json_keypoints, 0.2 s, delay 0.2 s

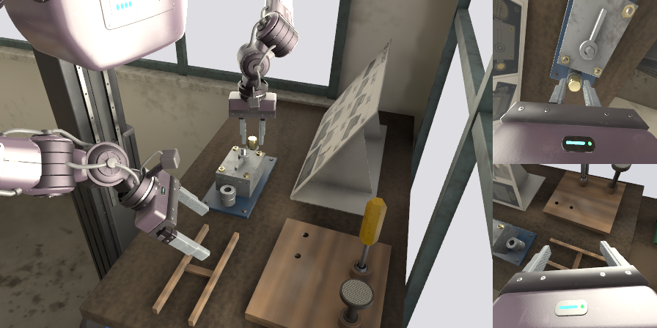R 328 -111 937, 52 44 -73, 64 -77 0, 98. L 202 237 897, 0 0 -100, -86 -51 0, 33. Base. Camera 688 -482 1463, -46 66 -60, 82 57 0
{"right": {"points": [265.7, -163.4, 1024.9, 290.3, -65.3, 937.3, 366.4, -155.9, 937.3]}, "left": {"points": [201.6, 237.1, 1017.3, 178.9, 223.2, 897.3, 224.8, 250.2, 897.3]}, "base": [0.0, 0.0, 0.000]}

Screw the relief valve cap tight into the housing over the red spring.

{"right": {"points": [265.9, -163.5, 1024.9, 290.4, -65.4, 937.3, 366.6, -156.0, 937.2]}, "left": {"points": [202.7, 236.8, 1017.5, 199.8, 210.1, 897.5, 205.7, 263.1, 897.4]}, "base": [0.1, 0.0, 0.000]}
